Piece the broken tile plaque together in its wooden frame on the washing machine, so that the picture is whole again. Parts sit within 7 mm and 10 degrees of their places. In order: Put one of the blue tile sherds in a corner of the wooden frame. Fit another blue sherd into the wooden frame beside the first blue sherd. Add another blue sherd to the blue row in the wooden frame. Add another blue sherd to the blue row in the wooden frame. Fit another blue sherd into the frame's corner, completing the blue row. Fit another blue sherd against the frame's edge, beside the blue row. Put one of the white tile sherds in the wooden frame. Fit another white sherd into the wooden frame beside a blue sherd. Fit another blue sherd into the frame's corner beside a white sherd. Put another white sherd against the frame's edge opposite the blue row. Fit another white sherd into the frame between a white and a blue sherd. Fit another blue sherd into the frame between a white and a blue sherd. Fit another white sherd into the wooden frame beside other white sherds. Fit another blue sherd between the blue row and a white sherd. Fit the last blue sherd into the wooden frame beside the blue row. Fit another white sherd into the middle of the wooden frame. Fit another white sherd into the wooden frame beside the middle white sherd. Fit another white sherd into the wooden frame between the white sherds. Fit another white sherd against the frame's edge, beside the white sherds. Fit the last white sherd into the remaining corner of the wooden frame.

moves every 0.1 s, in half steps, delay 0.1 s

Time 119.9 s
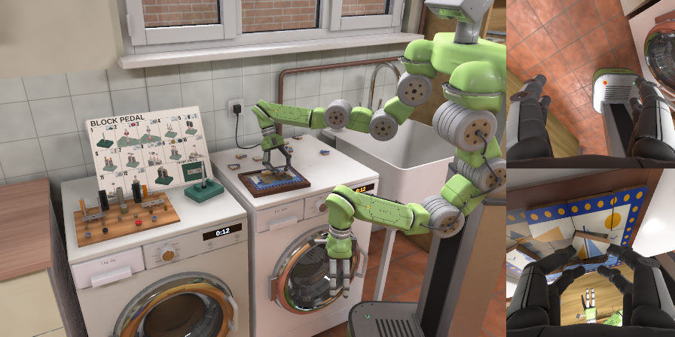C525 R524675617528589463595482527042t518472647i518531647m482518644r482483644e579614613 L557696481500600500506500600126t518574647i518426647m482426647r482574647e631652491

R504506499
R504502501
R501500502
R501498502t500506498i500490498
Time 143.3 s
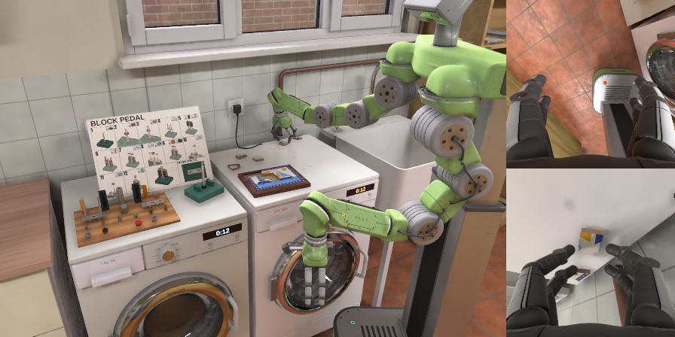C525 R538679719520592534414500550045t518470647i518531646m482530646r482470647e574622638 L539696473500600500506500600126t518574647i518426647m482426647r482574647e613652483

R503510497498500501500t500513500i500488500m500488500r500512500
Rt500512500i500488500m500488500r500512500
R503502497500500500500t500501499i500496499m500498499r500502499
Rt500505497i500488496m500494497r500506497
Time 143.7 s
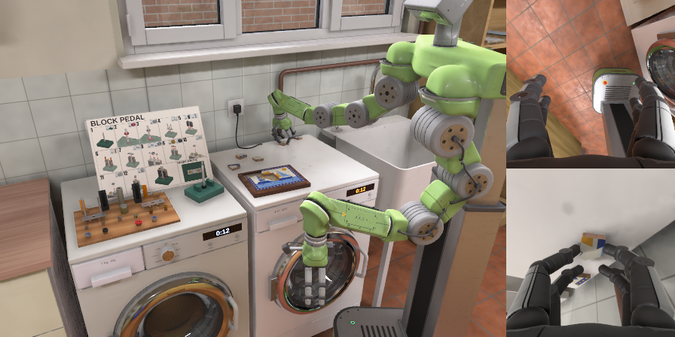C525 R538680719519592533414500550031t518478648i518526648m482519646r482482647e574623638 L539696473500600500506500600126t518574647i518426647m482426647r482574647e613652483

R502502499t500511494i500480492m500488494r500512494
R502496499t500514495i500480493m500486494r500514494
R503488497t500516495i500479493m500488496r500512496
R502472492502498501500t500511497i500485496m500500501r500500501
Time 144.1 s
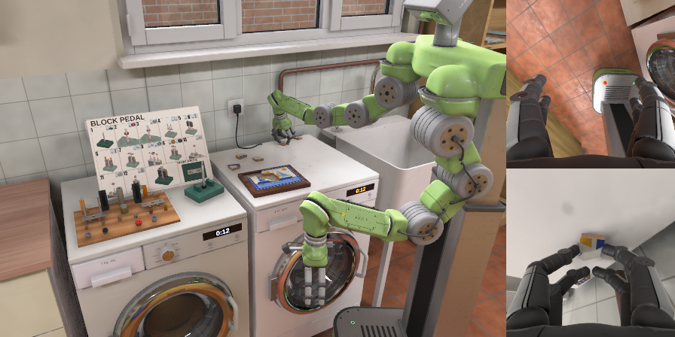C525 R538681719520592533414500550030t518478646i518524646m482508641r482493641e574623638 L538696473500600500506500600126t518574647i518426647m482426647r482574647e613652483

R498456485502492501500t500507499i500490498m500507504r500493504
R492452462501476502500t500507498m500507503r500493503
R485456434501454504500t500508497i500488497m500504501r500496501
R480472399501432504500t500510497i500486496m500499499r500501499
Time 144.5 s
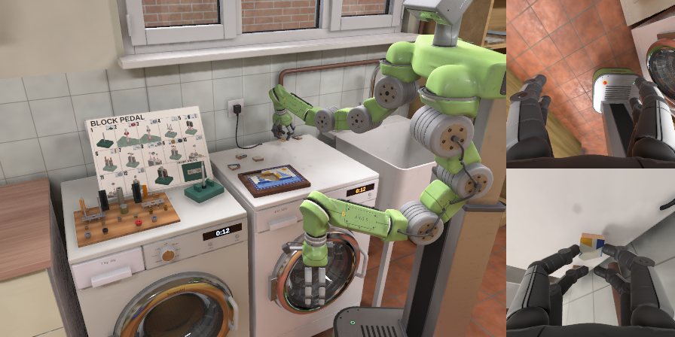C525 R536673714514592536408498540031t518478647i518524647m482513644r482488644e576626635 L539696473500600500506500600126t518574647i518426647m482426647r482574647e613652483

R474484377498416506500t500511496i500484495m500496498r500505498
R471496365498408506500t500512496i500482495m500494498r500506498
R468498362496404507500t500514495i500480493m500494497r500507497
R466500360494402507500t500515494i500478492m500494497r500506497
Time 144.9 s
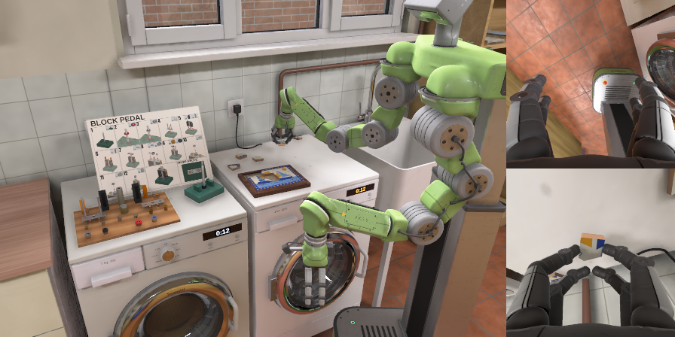C525 R530670690488592537402494483030t518478647i518524647m482509642r482492642e586641618 L539696473500600500506500600126t518574647i518426647m482426647r482574647e613652483

R466500360495402505500t500515495
R467502358493402504500m500496499
R467500356491402504500r500503499
R468500354491402504500e515494467 Le500502500
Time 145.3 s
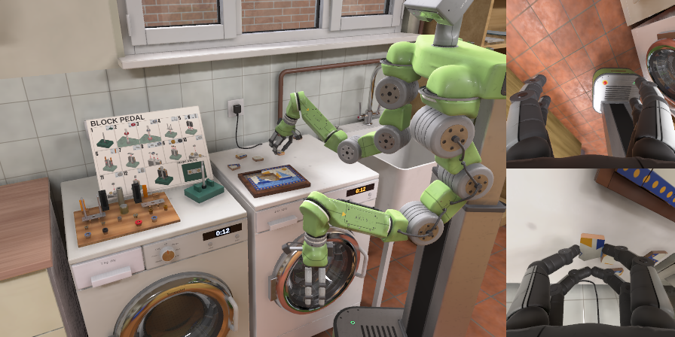C525 R523670661466592517435489425029t518478646i518524646m482507641r482494641e595647605 L539696473500600500506500600126t518574647i518426647m482426647r482574647e613652483

R468500354491402502500
R470502355489402501500
R471504357490404499500
R474504368490412497500
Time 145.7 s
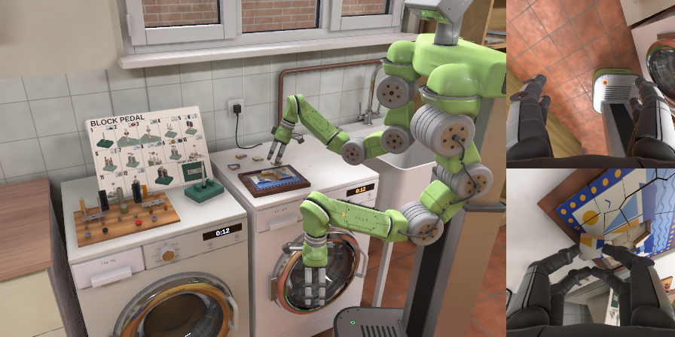C525 R517671631464592486497484401029t518478647i518524646m482507641r482494641e597646599 L539696473500600500506500600126t518574647i518426647m482426647r482574647e613652483

R479506388492426498500
R486506423494450498500
R493506457496472499500
R499504481t500513496i500482494m500499500r500501500
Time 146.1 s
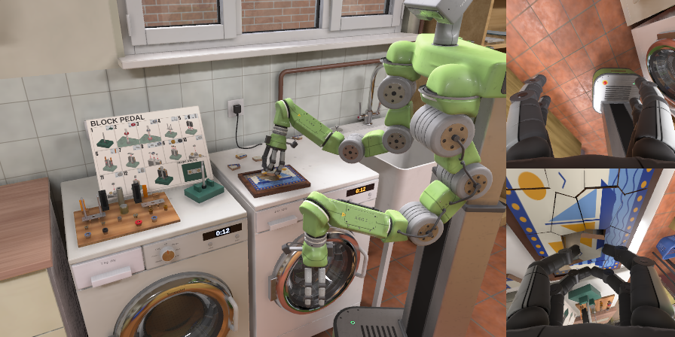C525 R514672610476592469539480410029t518478647i518524646m482507641r482494641e593642596 L538696473500600500506500600126t518574647i518426647m482426647r482574647e613652483

Rt500508497i500488497m500506502r500495502
Rt500507498i500490498m500507503r500493503
Rr500494502
hold
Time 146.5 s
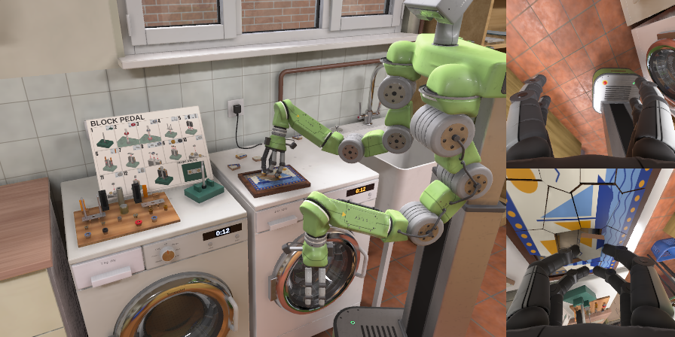C525 R514672609477592468542479411030t518478647i518524647m482512644r482489644e592642596 L539696473500600500506500600126t518574647i518426647m482426647r482574647e613652483

Ri500489497
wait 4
R502500501500502500500
R501504502498506499500
R501508502
R502512501500504500500
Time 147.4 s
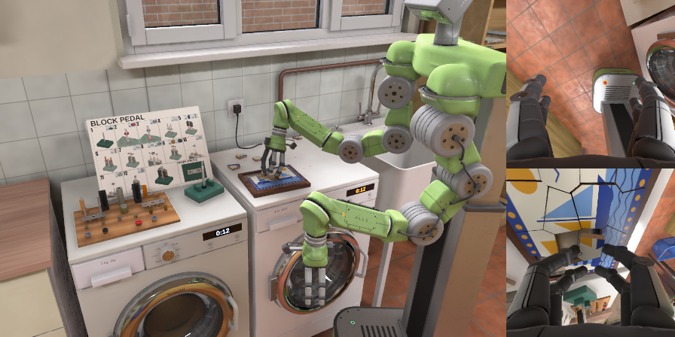C525 R514673609477592468540479411030t518478647i518525647m482513644r482487644e592642596 L539696473500600500506500600126t518574647i518426647m482426647r482574647e613652483

R501512498
R502514499
R502508499
R502504499
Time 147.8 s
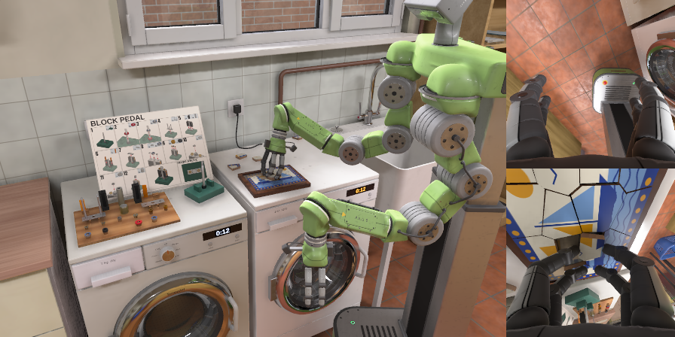C525 R513676609476592468538479410030t518478647i518525647m482513644r482487644e593644596 L539696473500600500506500600126t518574647i518426647m482426647r482574647e613652483

R502500499
R502500499t500506499i500492498
Rt500502500i500497500
Rt500499500i500501500
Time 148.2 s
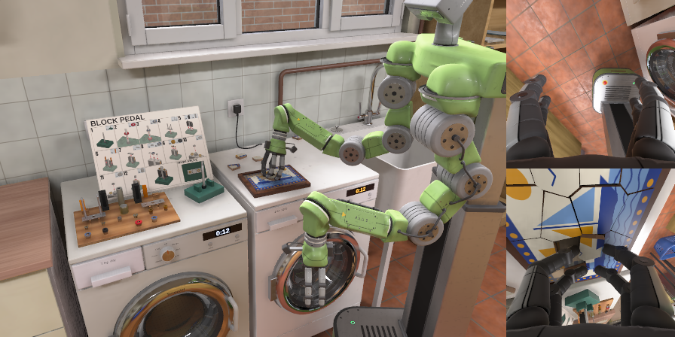C525 R514676609476592468538479410031t518478647i518525647m482513644r482487644e593644596 L539696473500600500506500600126t518574647i518426647m482426647r482574647e613652483

R502498499499500502500i500502500m500502500r500498500
Rt500498499i500502500m500503500r500497500
R502496499t500498499i500502499m500504500r500496500
R502492501t500495500i500505500m500508501r500492501
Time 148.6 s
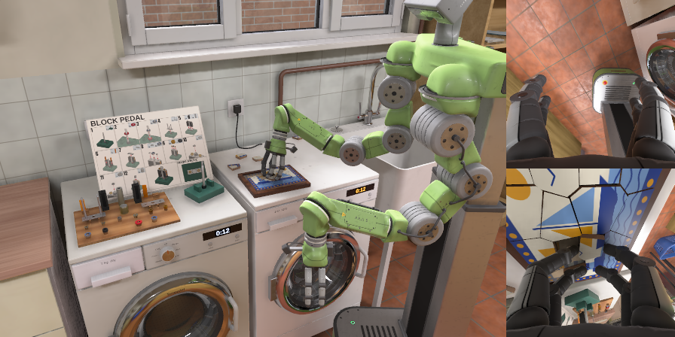C525 R514676609476591468539479410035t518476647i518527647m482515644r482486644e593645596 L538696473500600500506500600126t518574647i518426647m482426647r482574647e613652483

R501484502500502500500t500495500i500505500m500512502r500488502
R499474510500508500500t500499500i500501500m500509502r500491502
R494470536504524501500t500497500i500502500m500509501r500490501
R488472565505544504500
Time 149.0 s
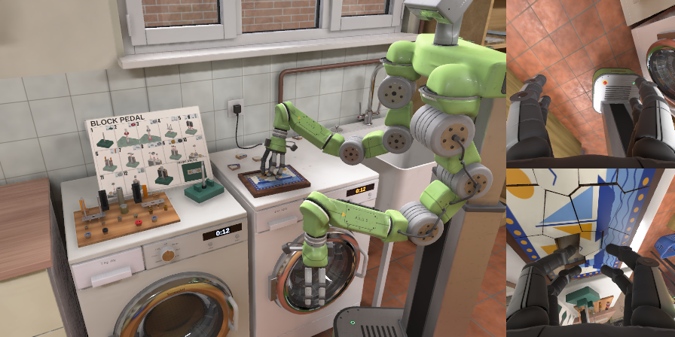C525 R513674610475591468537479409043t518471647i518531647m482525646r482475646e593644596 L539696473500600500506500600126t518574647i518426647m482426647r482574647e613652483

R482482595510564503500m500505500
R475492618512580503500
R473498627514586502500
R472502631516590500500
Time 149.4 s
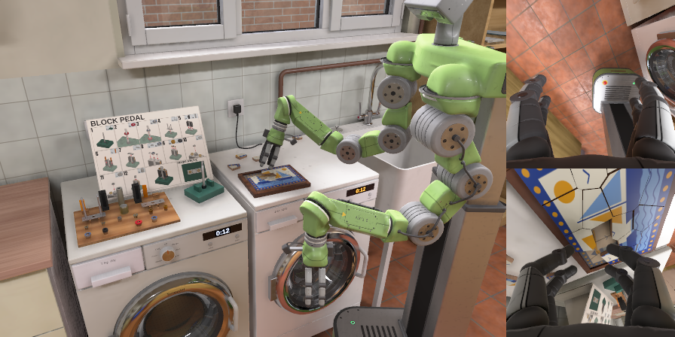C525 R509670628464592486497484401046t518469647i518532647m482531646r482469646e591645600 L539696473500600500506500600126t518574647i518426647m482426647r482574647e613652483

R474508632517590499500
R475514628516590496500
R478518616512582495500
R479518598512570495500
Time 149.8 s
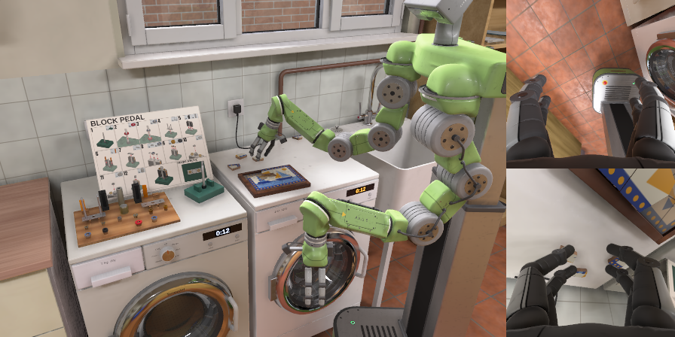C525 R503672656467593518439494421046t518469647i518532647m482532646r482469646e583644606 L539696473500600500506500600126t518574647i518426647m482426647r482574647e613652483

R488512565509546496500
R495506534505526497500
R501500511502510499500
R502498501
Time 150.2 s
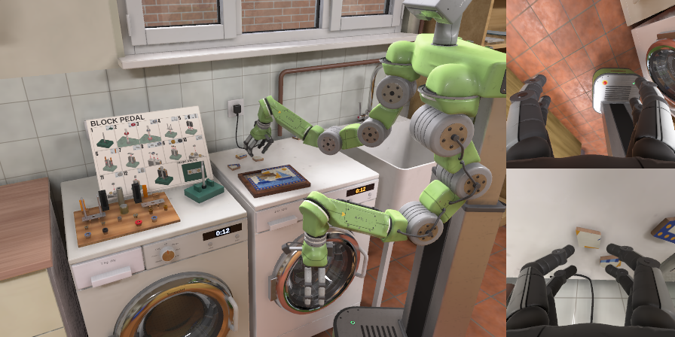C525 R500675671479592532415500447046t518469647i518532647m482532646r482469646e575639611 L538696473500600500506500600126t518574647i518426647m482426647r482574647e613652483

hold
hold
R501510498
R501520498
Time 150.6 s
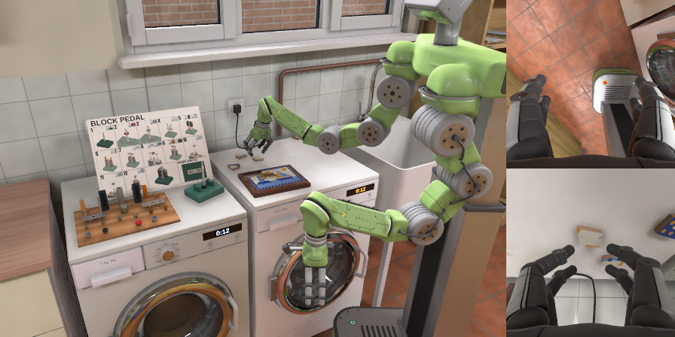C525 R500675672480592533415500448046t518469647i518532647m482532646r482469646e575639611 L539696473500600500506500600126t518574647i518426647m482426647r482574647e613652483

R503526497
R502524499t500503500i500497500m500498500r500502500
R502518499t500508500i500491500m500492500r500508500
R502510499500502500500t500512500i500488500m500488500r500511500
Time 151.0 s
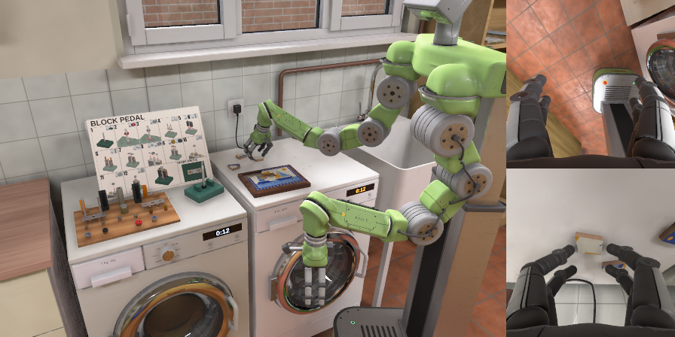C525 R500680671480592533415500448046t518469647i518531647m482531646r482469646e576641610 L538696473500600500506500600126t518574647i518426647m482426647r482574647e613652483

R502504499t500512500i500487500m500488500r500511500
R502504499500500500500t500501500i500497499m500499500r500501500
Rt500505497i500489496m500496498r500504498
Rt500511495i500482493m500490495r500510495
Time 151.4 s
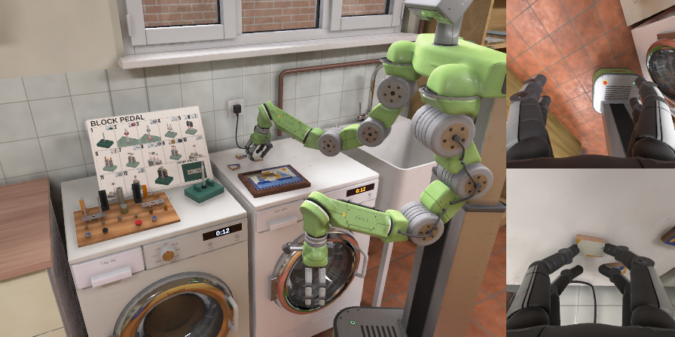C525 R500680671480592533414500448034t518477648i518526648m482520647r482480646e576641610 L539696473500600500506500600126t518574647i518426647m482426647r482574647e613652483

R502500499t500515494i500478492m500484493r500516494
R502492499i500479493m500488495r500512496
R504474495t500515495i500478493m500493498r500508498
R504456487502500499500t500511497i500484496m500503502r500497502
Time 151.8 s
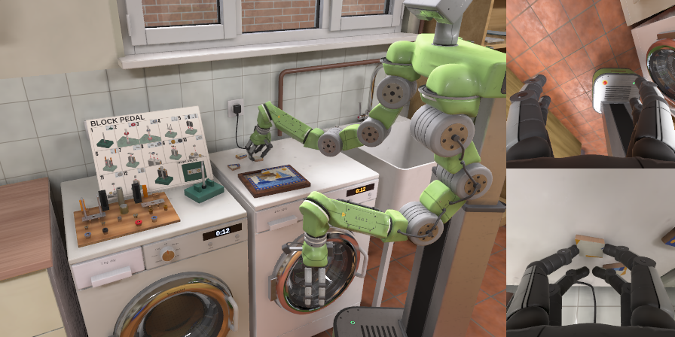C525 R500681671480592533414500448032t518477646i518525646m482508640r482492641e576641610 L538696473500600500506500600126t518574647i518426647m482426647r482574647e613652483

R511452460503502497500t500507499i500489498m500509505r500491504
R516458428502504492500t500508498i500488497m500507503r500493503
R523472394504506487500
R528484371504508485500t500510497i500485496m500499499r500501499
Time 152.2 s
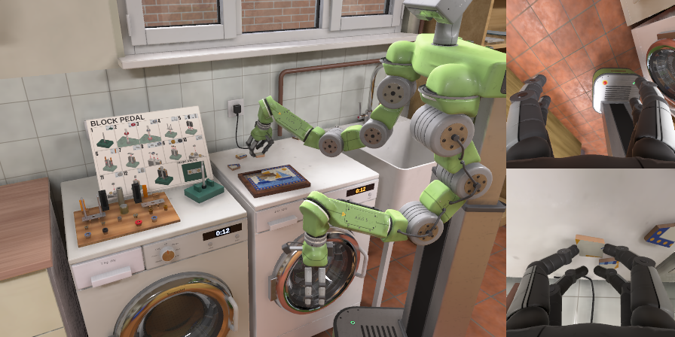C525 R502672664482592535414503449033t518476647i518525647m482513644r482487644e576641607 L539696473500600500506500600126t518574647i518426647m482426647r482574647e613652483

R531498357505508483500t500512496i500483495m500496498r500504498
R530500357503510482500t500513496i500481495m500494498r500505498
R528504371502508484500t500514495i500479493m500494497r500506497
R524508392502508486500t501516495i500477493m500494498r500506498
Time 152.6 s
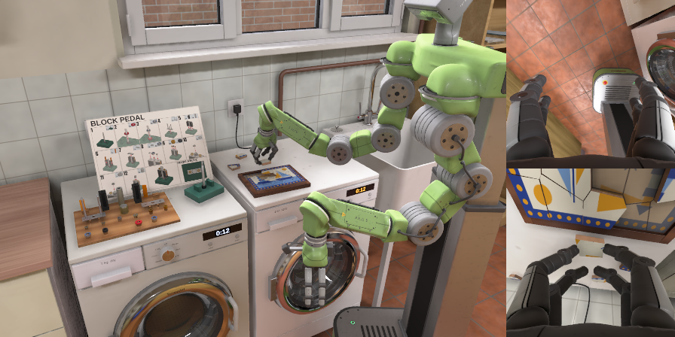C525 R508671637494592539412514454032t518477647i518525647m482511643r482489643e580643593 L539696473500600500506500600126t518574647i518426647m482426647r482574647e613652483

R518510426501506490500i500478492
R509508459500504494500
R504506485t500513496i500481494m500501501r500499501
R504504495499500498500t499509497i500487496m500507502r500493502
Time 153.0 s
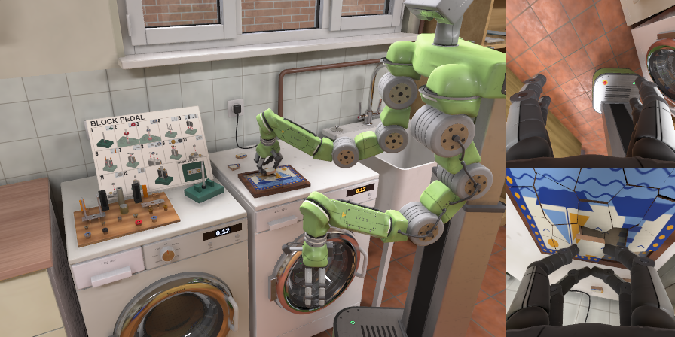C525 R512672621502591540412520458032t519477647i518525647m482507641r482493641e582642587 L539696473500600500506500600126t518574647i518426647m482426647r482574647e613652483

Rt499507498i500489497m500509503r500491503
R502498501m500507502
Rr500496501
hold
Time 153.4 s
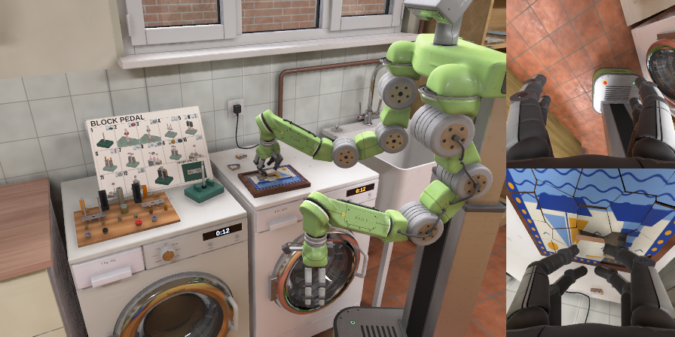C525 R512673620503592540412521458033t518476647i518526647m482514644r482486644e582642586 L538696473500600500506500600126t518574647i518426647m482426647r482574647e613652483

hold
hold
hold
R502500501
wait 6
R502500501
R501502502501498502500
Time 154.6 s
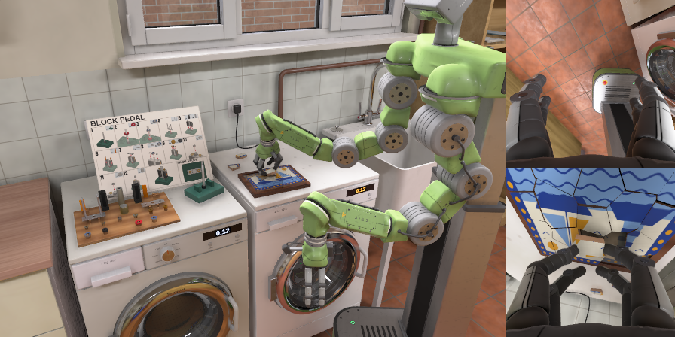C525 R512673621503592540412521458033t518476647i518526647m482515644r482484644e582642587 L539696473500600500506500600126t518574647i518426647m482426647r482574647e613652483

R501506502
R502510501
R502510499
R501508498
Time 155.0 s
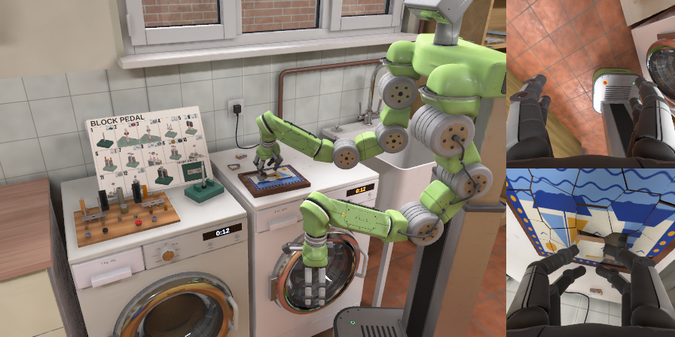C525 R512675621502591540412520457033t518476647i518526647m482515644r482484644e583643586 L539696473500600500506500600126t518574647i518426647m482426647r482574647e613652483

R502506501
R502504501
R504502501
Rt500506498i500491498
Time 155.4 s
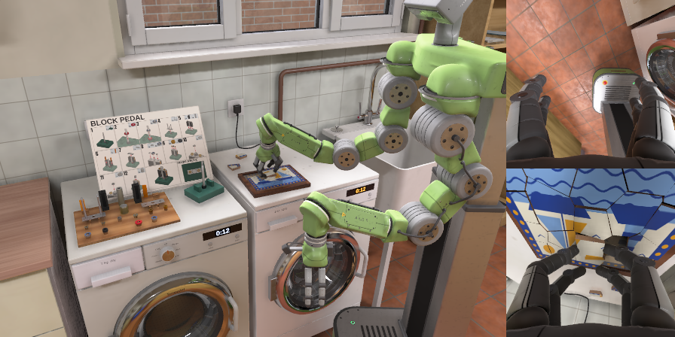C525 R512676621502591540412520457033t518476647i518526647m482515644r482484644e583644586 L538696473500600500506500600126t518574647i518426647m482426647r482574647e613652483

R504498499502498501500t500502499i500497499
Rt500499500i500501500
R502498499502500501500t500499500i500501500m500502500r500498500
Rt500498500i500502500m500503500r500497500
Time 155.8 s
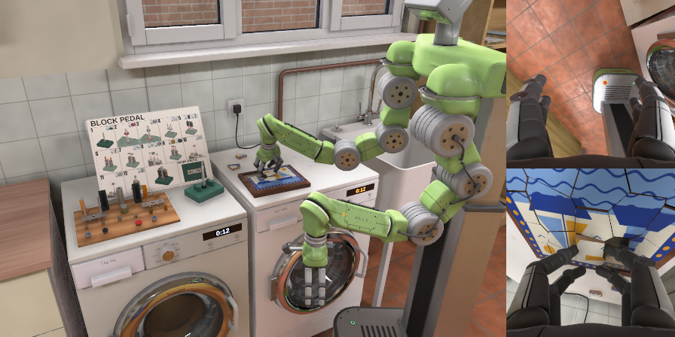C525 R512676621501591541412521457035t518475647i518527647m482515644r482484644e584645586 L539696473500600500506500600126t518574647i518426647m482426647r482574647e613652483

R502496501t500498500i500502500m500504500r500496500
R502492501t500495500i500505500m500508501r500492501
R501484502t500494500i500505500m500511502r500489502
R497476510499498502500t500499500i500500499m500507502r500493502
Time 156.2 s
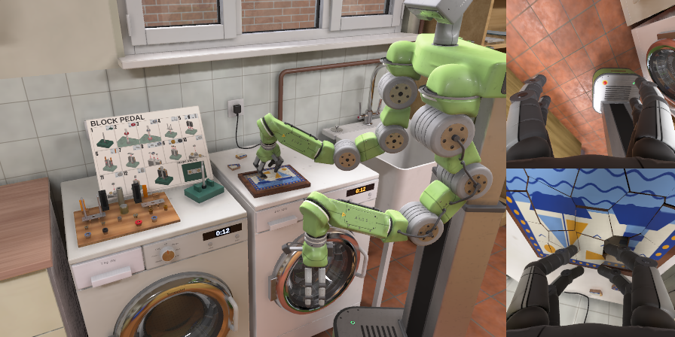C525 R512675621501591542412521457043t518471647i518530647m482521644r482478644e583644586 L538696473500600500506500600126t518574647i518426647m482426647r482574647e613652483

R484470535499496504500t500496500i500504500m500510502r500490502
R470472562498494506500t500494500i500505500m500510501r500490501
R455482593497490510500
R444492613497486512500
